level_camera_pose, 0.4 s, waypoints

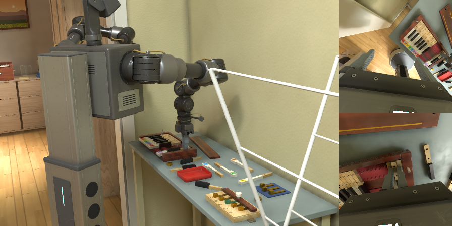R 47 629 2033, 0 100 0, 37 0 -93, 11. L -219 379 2292, 0 100 0, 78 0 -63, 110. Base. Camera 677, -1 22 98, 100 5 0
R512657758500600500537500407011 L445595823500600500578500437110 B500500500

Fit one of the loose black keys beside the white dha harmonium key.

R512657758500600500537499407026
